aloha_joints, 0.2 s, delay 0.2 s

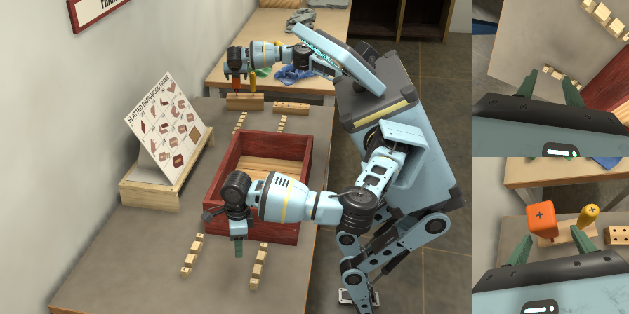R joints 130 48 -107 50 61 -87 90, 629 -633 186, 3 -64 -76, -100 -6 0, 76. L joints 133 71 -97 82 -86 96 21, 512 526 175, 1 -1 -100, 17 -99 1, 50. Torso joints 368. Base. Camera 390 1494 1117, 10 -83 -55, -99 -10 -3
[2.324, 1.238, -1.690, 1.433, -1.504, 1.669, 0.363, 0.45, 2.272, 0.830, -1.874, 0.880, 1.071, -1.515, 1.576, 0.69, 0.368, 0.000, 0.000, 0.000]

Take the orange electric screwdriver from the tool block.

[2.324, 1.238, -1.690, 1.434, -1.504, 1.669, 0.363, 0.45, 2.209, 0.799, -1.859, 0.747, 1.075, -1.431, 1.518, 0.69, 0.368, 0.000, 0.000, 0.000]
